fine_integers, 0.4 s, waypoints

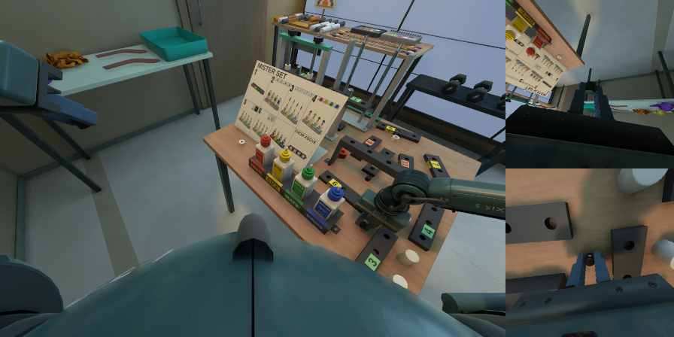R 325 -346 17, 1 1 -100, -71 -70 -1, 17. L 331 259 398, 60 1 -80, -1 100 1, 17. Base. Head 0 50. Camera 107 0 547, 64 0 -77, 0 -100 0
32522,-34619,1674,-28879,12098,-65,1699,33146,25883,39789,-54,24993,93,1714,0,0,0,8,8728

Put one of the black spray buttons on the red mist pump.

38458,-31709,6238,-31004,4421,-32,0,33099,25889,39833,-55,24985,90,0,-18,-12,-5,9,8717
